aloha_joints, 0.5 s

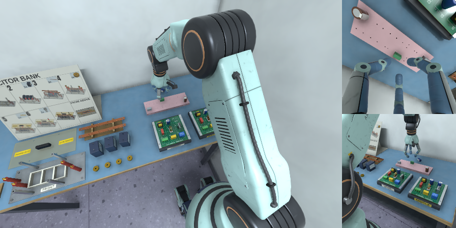R joints -10 36 85 -2 47 -85, 555 100 896, 5 1 -100, -11 99 0, 41, tips 0 -28 147, 25 15 146, -24 14 146. Torso joints 255. Base. Camera 40 191 1489, 52 -15 -84, -28 -96 0
[-0.172, 0.626, 1.484, -0.035, 0.824, -1.491, 0.29, 0.000, -0.028, 0.147, 0.025, 0.015, 0.146, -0.024, 0.014, 0.146, 0.255, 0.000, 0.000, 0.000]

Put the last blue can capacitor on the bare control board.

[-0.137, 1.018, 0.810, -0.018, 1.159, -1.822, 0.29, 0.000, -0.029, 0.147, 0.025, 0.015, 0.146, -0.025, 0.014, 0.146, 0.255, 0.000, 0.000, 0.000]
